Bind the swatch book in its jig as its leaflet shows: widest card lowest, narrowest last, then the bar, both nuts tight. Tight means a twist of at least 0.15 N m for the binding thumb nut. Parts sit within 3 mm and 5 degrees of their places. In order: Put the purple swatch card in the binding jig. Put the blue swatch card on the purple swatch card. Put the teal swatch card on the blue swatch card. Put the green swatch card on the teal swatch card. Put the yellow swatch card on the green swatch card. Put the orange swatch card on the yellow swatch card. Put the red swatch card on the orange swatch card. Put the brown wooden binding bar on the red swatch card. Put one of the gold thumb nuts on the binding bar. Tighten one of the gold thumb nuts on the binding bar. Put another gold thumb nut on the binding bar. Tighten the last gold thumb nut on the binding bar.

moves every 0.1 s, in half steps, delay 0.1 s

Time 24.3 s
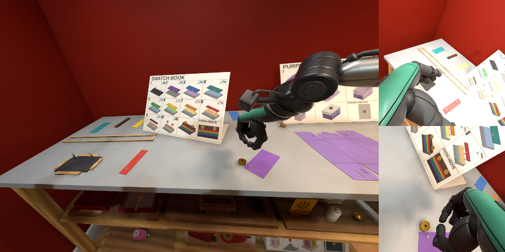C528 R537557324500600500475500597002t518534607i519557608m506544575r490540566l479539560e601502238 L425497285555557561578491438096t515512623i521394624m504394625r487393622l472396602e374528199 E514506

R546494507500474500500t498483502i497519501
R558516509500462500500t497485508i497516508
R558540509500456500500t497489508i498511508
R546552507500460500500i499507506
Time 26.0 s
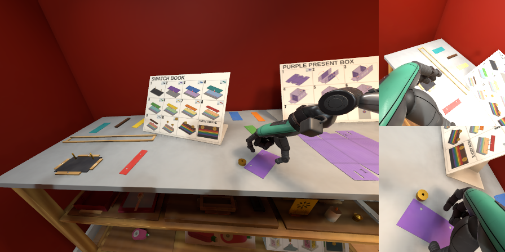C528 R553572327500600500436500577040t515509616i515584617m506544575r490540566l479539560e611519237 L425497285555557561578491438096t515512623i521394624m504394625r487393622l472396602e374529199 E514506

R500524500
R500520500
R500516500t500502497i500497496
R500514498t501505493i501495493
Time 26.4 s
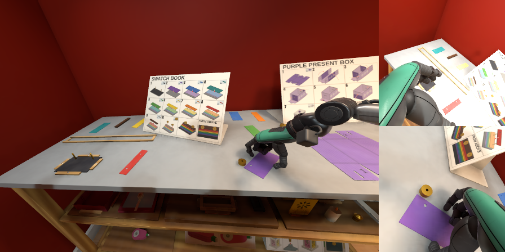C528 R553577328500600501436499577040t515509616i515584617m506544575r490540566l479539560e611521237 L425497285555557561578491438096t515512623i521394624m504394625r487393622l472396602e374529199 E514506

R500516498t501506493i501495493
R500512500t501505494i501496495
Rt500500501i499500500
R500498500t499502502i500496501m500500499r500500499l500500499
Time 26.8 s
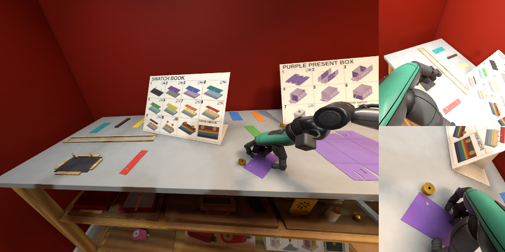C527 R553579327500600501436499577034t516514608i516581609m506544575r490540566l479539560e611522237 L425497285555557561578491438096t515512623i521394624m504394625r487393622l472396602e374529199 E514506

R500492500t499505502i501493500m500500497r500500497l500500497
R500484500t499507501i501491499l501500497e496488502
R500476500t500507499m500500497r500500497
R500470500i501493498m500500497r500500497l501501498
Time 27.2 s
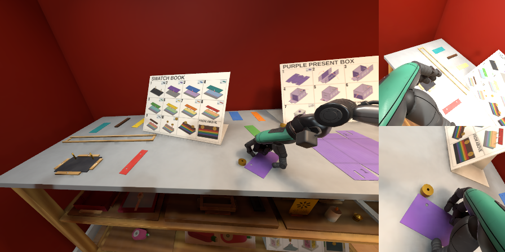C528 R553577327500600501436500577034t515513611i515579611m506544572r490540564l479539557e611521237 L425497285555557561578491438096t515512623i521394624m504394625r487393622l472396602e374528199 E514506

R500472500t501508498m500500497l501500498
R500482500m500500497r500500497l500500498
Rm500500497r500501497l500500498
hold
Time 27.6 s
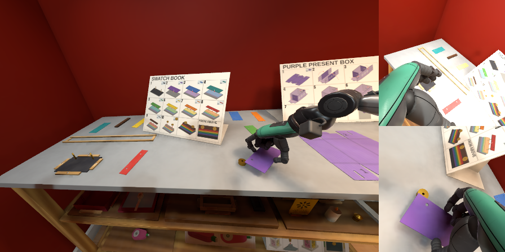C528 R553573327500600501436500577034t516513611i516580610m506544568r490540560l479540555e611519237 L425497285555557561578491438096t515512623i521394624m504394625r487393622l472396602e374528199 E514506

Rm500500497r500501497l500501498
R498498498
R492486498500504500500m500500497r500501498l500501498
R484474500500510500500
R466462500500528500500
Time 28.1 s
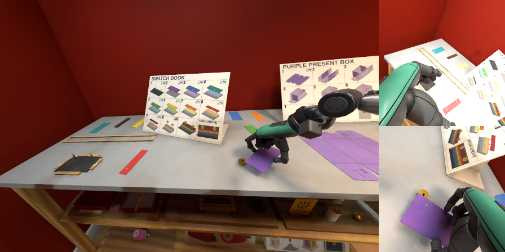C528 R552572327500600501437500578034t516513611i516580610m506544565r490541557l478541552e611519236 L425497285555557561578491438096t515512623i521394624m504394625r487393622l472396602e374528199 E514506

R450458499500546500500t500508499m500501499r500501499l500501499e472442506
R442460497500556500500e460432513
R440466497500558500500e450432517
R440474497500560500500e448450527
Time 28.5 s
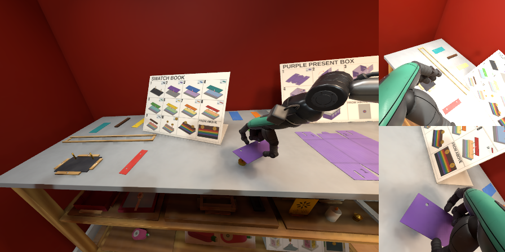C528 R543564327500600500461500592034t515513611i516580610m506545563r490542556l478542551e606509238 L425497285555557561578491438096t515512623i521394624m504394625r487393622l472396602e374528199 E514506

R440478497500560500500e444464535
R440480499500562502500
R440484499500562502500
R440486499500560500500
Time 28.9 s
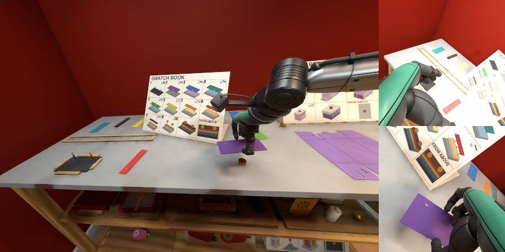C528 R531559326499600500504500600034t515513611i516580610m506545563r490542556l478542551e593499244 L425497285555557561578491438096t515512623i521394624m504394625r487393622l472396602e374528199 E514506

R438488497500560500500e415486547
R434490497500560500500e411498549
R432496497500560500500e411514551
R434500497500554500500
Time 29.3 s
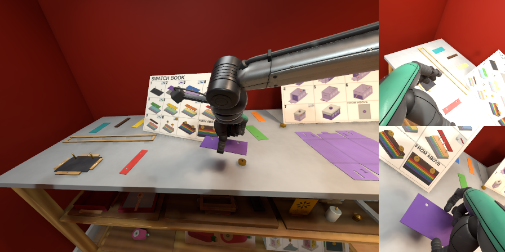C528 R518557326499600500547500588034t515513611i516580610m506545563r490542556l478542551e576496253 L425497285555557561578491438096t515512623i521394624m504394625r487393622l472396602e374528199 E514506

R440504497500544500500
R454504497502528500500
R468506496502514500500
R486504498
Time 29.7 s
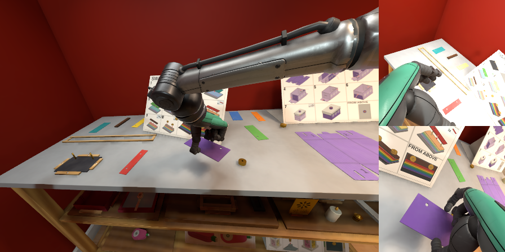C528 R505557325499600501572500569034t515513611i516580610m506545563r490542556l478542551e559498260 L425497285555557561578490438096t515512623i521394624m504394625r487393622l472396602e374528199 E514506

R496502500
hold
hold
hold
B503501506
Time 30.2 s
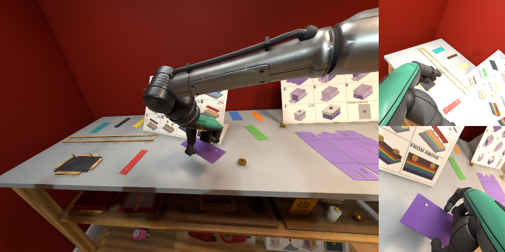C528 R503558325499600501574500568034t515513611i516580610m506545563r490542556l478542551e557499261 L425497285555557561578491438096t515512623i521394624m504394625r487393622l472396602e374528199 E514506

B508502517
B514504529
B520507540
B525509551
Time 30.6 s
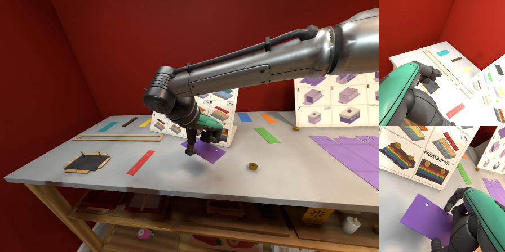C527 R503558325499600501574500568034t515513611i516580610m506545563r490542556l478542551e558499259 L425497285555557561578491438096t515512623i521394624m504394625r487393622l472396602e374529200 E514506

B529510561
B532511569
B535513574
B537514578
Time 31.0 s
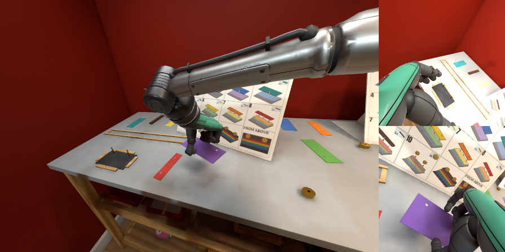C528 R503558325499600501574500568034t515513611i516580610m506545563r490542556l478542551e559499257 L425497285555557561578491438096t515512623i521394624m504394625r487393622l472396602e375529200 E514506

B538514580
B538514580
B537513577
B534512573
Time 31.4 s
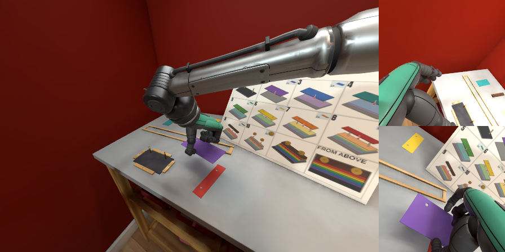C528 R503558324499600501574500568034t515513611i516580610m506545563r490542556l478542551e559499256 L425497285555557561578491438096t515512623i521394624m504394625r487393622l472396602e375528200 E514506

B531511567
B528510558
B524508549
Rt500508498i501493500r500501500 B518506538
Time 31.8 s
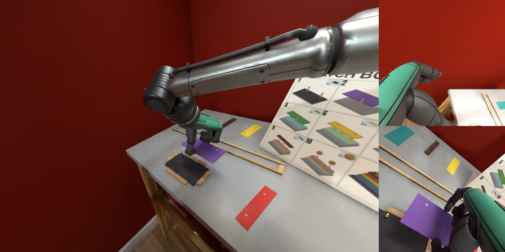C528 R503558324499600501574500568034t515513611i516580610m506545563r490542556l478542551e558499258 L425497285555557561578490438096t515512623i521394624m504394625r487393622l472396602e375528199 E514506

B513504526
B507502514
hold
hold
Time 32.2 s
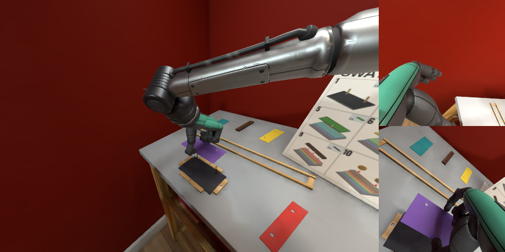C528 R503558324499600501574500568034t515514611i516580612m506545563r490543556l478542551e557499260 L425497285555557561578490438096t515512623i521394624m504394625r487393622l472396602e374528199 E514506

hold
hold
R500502500
R498516500
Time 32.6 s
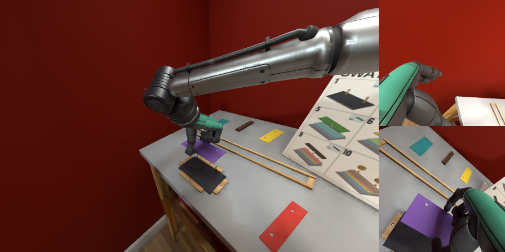C528 R503558325499600501574500568034t515514610i516580612m506545563r490543556l478542551e557499261 L425497285555557561578491438096t515512623i521394624m504394625r487393622l472396602e374528199 E514506

R496530498
R496534500
R498526500
R500514500500502500500
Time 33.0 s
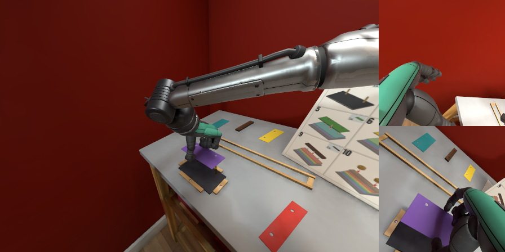C528 R503564325499600501574500568034t515514610i516580612m506545563r490543556l478542551e556501262 L425497285555557561578491438096t515512623i521394624m504394625r487393622l472396602e374528199 E514506

hold
hold
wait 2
R500502494
R500504490500498498500
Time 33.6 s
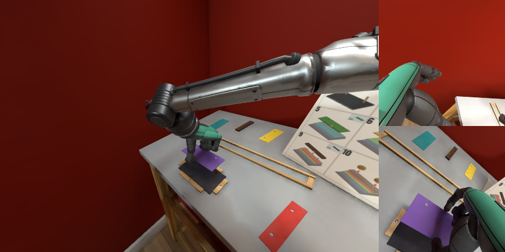C528 R503565324499600501574500567034t515514610i516580612m506545563r490543556l478542551e556502262 L425497285555557561578491438096t515512623i521394624m504394625r487393622l472396602e374528199 E514506

R500508486
R500512488
R500516490
R500518492
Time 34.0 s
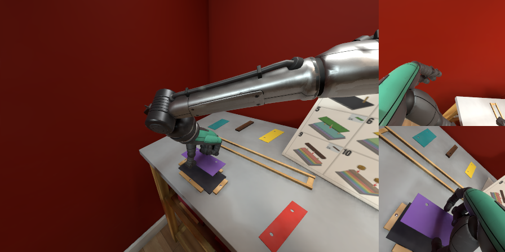C528 R503567322500600501574499568034t515514610i516580612m506545563r490543556l478542551e557502262 L425497285555557561578491438096t515512623i521394624m504394625r487393622l472396602e374529199 E514506

R500514496
R500508498
R500506500
hold
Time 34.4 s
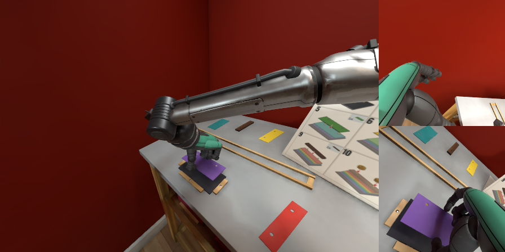C528 R503570321500600501574499568034t515514610i516580612m506545563r490543556l478542551e557503263 L425497285555557561578491438096t515512623i521394624m504394625r487393622l472396602e374528199 E514506

R500502500
R498502500
Re496496498
R498502500t500507499i501492498
